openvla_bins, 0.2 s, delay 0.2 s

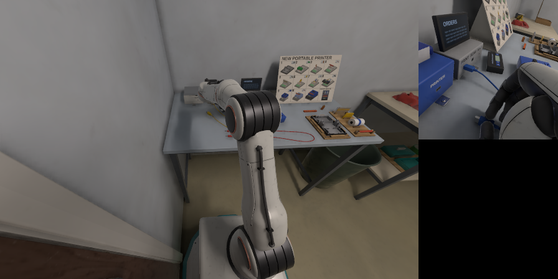R 135 -194 923, 7 31 95, 98 -19 -1, 0, tips 24 53 155, 26 81 157, 9 61 106, -14 57 94, -30 56 84. Base. Camera 562, 0 -68 -73

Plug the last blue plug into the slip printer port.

128 130 130 128 128 128 0 128 128 128 128 128 128 128 128 128 128 128 128 128 128 128 128 128 128
